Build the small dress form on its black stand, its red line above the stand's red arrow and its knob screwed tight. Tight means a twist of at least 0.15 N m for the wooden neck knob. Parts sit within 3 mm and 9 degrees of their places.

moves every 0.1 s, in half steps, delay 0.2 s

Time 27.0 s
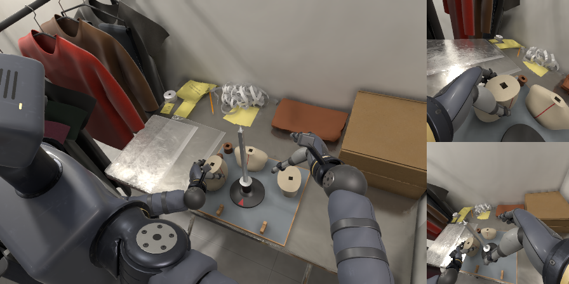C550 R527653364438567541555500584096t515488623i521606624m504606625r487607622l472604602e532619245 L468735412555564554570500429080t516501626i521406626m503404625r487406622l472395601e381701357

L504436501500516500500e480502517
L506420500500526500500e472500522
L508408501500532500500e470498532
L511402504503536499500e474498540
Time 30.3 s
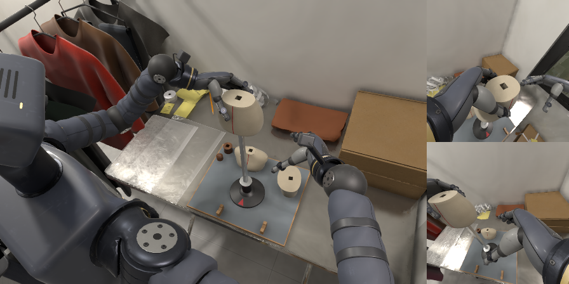C550 R527653364438567541555500584096t515488623i521606624m504606625r487607622l472604602e532619245 L499639395554564445428500430080t515502625i521407625m504405625r488407622l472395601e399664419

L496526499
L498530499
L500536500t500465500
L499544502
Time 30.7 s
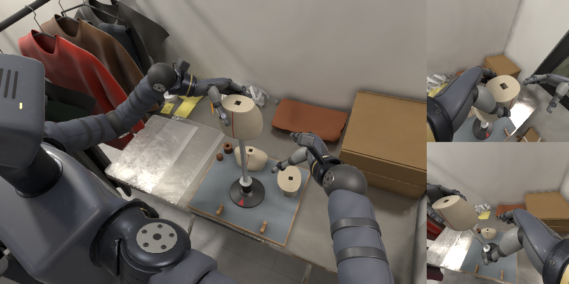C550 R527653364438567541555500584096t515488623i521606624m504606625r487607622l472604602e532619245 L499644394556564447431501428080t515502625i521407625m504405625r488407622l472395601e396668417

L499558502498498499500
L498572499
L498586499500498500500
L500596500
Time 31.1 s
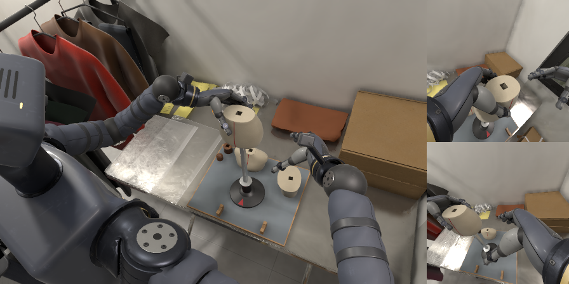C550 R527653364438567541555500584096t515488623i521606624m504606625r487607622l472604602e532619245 L499656395557563447431501427080t515502625i521408625m504405626r488407622l472395601e390675413

L500600500500498500500e457536469
L500600500e459534470
L498600499500496500500t501465501i498529498e464532469
L498602499
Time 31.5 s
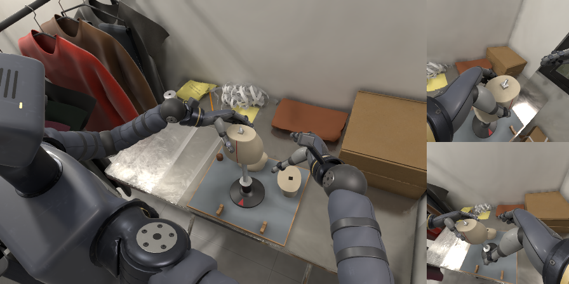C550 R527653364438567541555500584096t515488623i521606624m504606625r487607622l472604602e532619245 L499677395557564448432501426080t515502625i521408625m504405626r488407622l472395601e382683406

L500602500
L500600500500498500500
L500592500
L498580499500498500500
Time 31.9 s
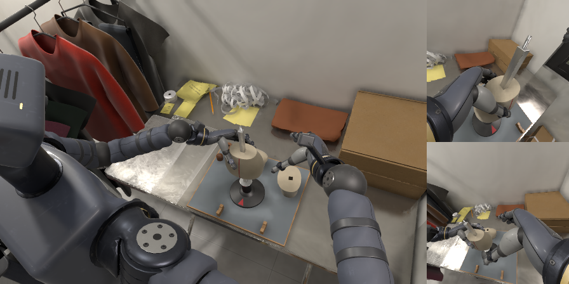C550 R527653364438567541555500584096t515488623i521606624m504606625r487607622l472604602e532619245 L499699395558564449433501425081t515502625i521408625m504405626r487407622l472395601e376688400

L498560499
L500540500
L500524500
L500512500
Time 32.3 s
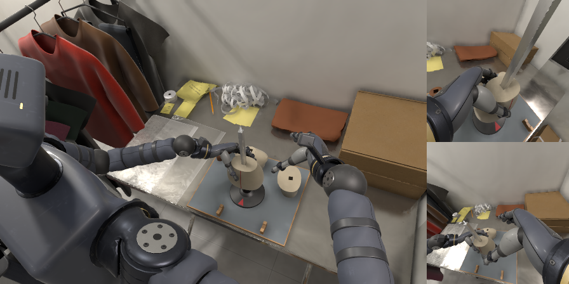C550 R527653364438567541555500584096t515488623i521606624m504606625r487607622l472604602e532619245 L499714395558563449434501425081t515502625i520408625m503405626r487407622l472395601e374691396

L499506502
hold
hold
hold
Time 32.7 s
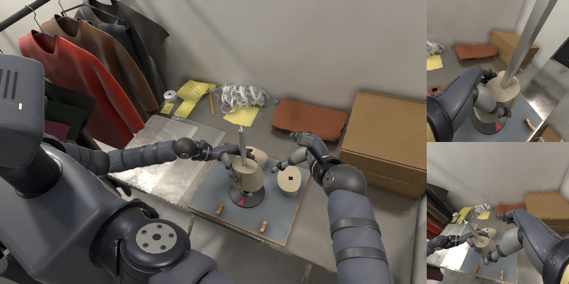C550 R527653364438567541555500584096t515488623i521606624m504606625r487607622l472604602e532619245 L499714395559563450434501425081t516502625i521407625m504405626r488407622l472395601e374691395

Lt499482502i499515500m501507500r500504500
Lt499500500i499500500m500500501r500499500
Lt500501500i500498500m500498500r500498500l500498499
Lt500502500i500497500m500497500r500497500l500497498
Lt499502499i500497500m500497499r500497500l500496497
Lt499506498i500490499m500491500r500489500l500492494
Lt498517491i500480493m500484495r500482496l499488490
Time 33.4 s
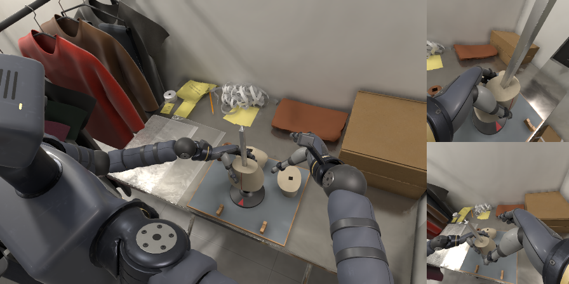C550 R527653364438567541555500584096t515488623i521606624m504606625r487607622l472604602e532619245 L499714395559563450434501425089t517507625i521404625m504402626r487404622l472393600e374691395

Lt499516492i500485494
Lt499508496i500493496r500491496l500496497
Lt502500500i500495497l501502502
L495498503t501498501l501505504
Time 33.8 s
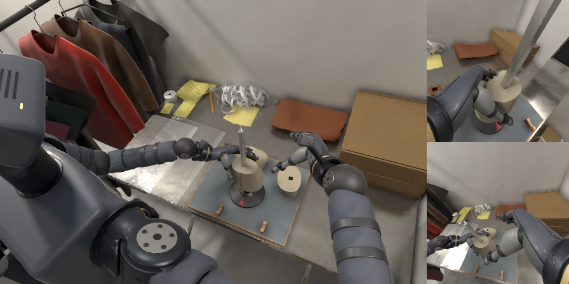C550 R527653364438567541555500584096t515488623i521606624m504606625r487607622l472604602e532619245 L499715395558564449434501425096t516521618i521389622m504387621r487387618l471381590e374691395

L486496510t502499500l500505505
L472494522l500504503
L459490535t498500500l499501501e458480531
L450488543l500501501e450474536
